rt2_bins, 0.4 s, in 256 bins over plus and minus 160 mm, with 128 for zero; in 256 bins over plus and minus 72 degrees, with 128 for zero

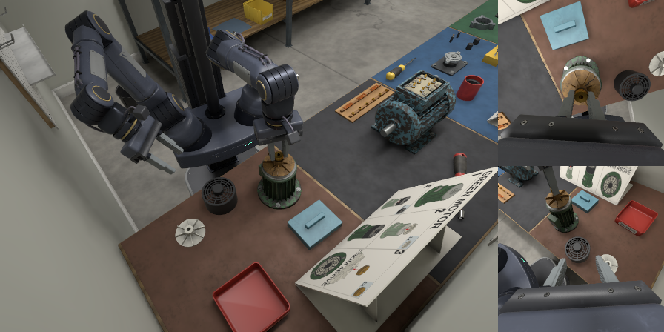R 419 -240 210, 36 51 -78, 82 -58 0, 56. L 510 17 177, 0 0 -100, -21 -98 0, 25. Base. Camera 976 -234 795, -59 21 -78, 43 90 -9

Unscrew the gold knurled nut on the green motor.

0 128 128 128 128 128 128 126 128 127 130 128 128 92 171 128 128 128
